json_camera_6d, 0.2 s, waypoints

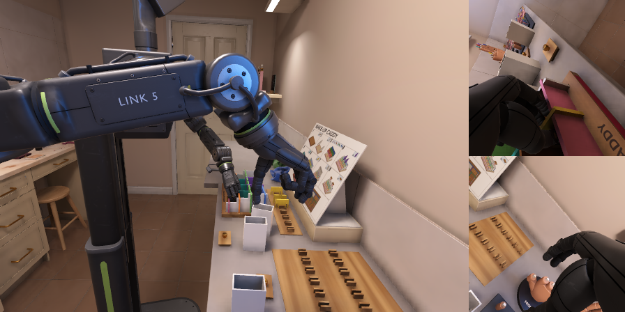R 75 68 379, -4 95 30, 97 -3 22, 65, tips 13 1 105, 20 78 106, 5 78 105, -8 34 56, -18 33 50. L -3 177 934, 33 92 22, -7 -21 97, 6, tips 11 -29 104, 20 -47 105, 3 -49 105, -9 -36 47, -18 -35 43. Base. Camera 497, 4 -95 -30
{"right": {"position": [0.075, 0.068, 0.379], "rotation": [-0.222, -0.307, 0.926, 0.974, -0.028, 0.224], "gripper": 0.065, "thumb": [0.013, 0.001, 0.105], "index": [0.020, 0.078, 0.106], "middle": [0.005, 0.078, 0.105], "ring": [-0.008, 0.034, 0.056], "little": [-0.018, 0.033, 0.050]}, "left": {"position": [-0.003, 0.177, 0.934], "rotation": [-0.941, 0.337, 0.006, -0.070, -0.213, 0.974], "gripper": 0.006, "thumb": [0.011, -0.029, 0.104], "index": [0.020, -0.047, 0.105], "middle": [0.003, -0.049, 0.105], "ring": [-0.009, -0.036, 0.047], "little": [-0.018, -0.035, 0.043]}, "base": [0.000, 0.000, 0.000]}

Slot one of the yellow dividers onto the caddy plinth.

{"right": {"position": [0.075, 0.068, 0.379], "rotation": [-0.222, -0.306, 0.926, 0.974, -0.030, 0.224], "gripper": 0.065, "thumb": [0.013, 0.001, 0.105], "index": [0.020, 0.078, 0.106], "middle": [0.005, 0.078, 0.105], "ring": [-0.009, 0.034, 0.055], "little": [-0.018, 0.033, 0.050]}, "left": {"position": [-0.001, 0.153, 0.926], "rotation": [-0.941, 0.339, 0.007, -0.069, -0.214, 0.974], "gripper": 0.014, "thumb": [0.012, -0.026, 0.104], "index": [0.020, -0.053, 0.105], "middle": [0.004, -0.052, 0.105], "ring": [-0.009, -0.035, 0.052], "little": [-0.018, -0.033, 0.046]}, "base": [0.000, 0.000, 0.000]}
